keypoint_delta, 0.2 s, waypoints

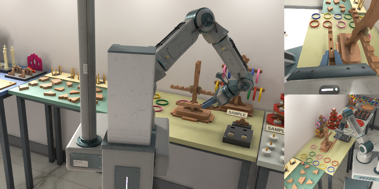R 327 574 1386, -66 67 33, 36 -10 93, 17. Base. Camera 692, 1 36 93, 100 -4 0

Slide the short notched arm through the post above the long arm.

R575431503501494510488499479 B500500500
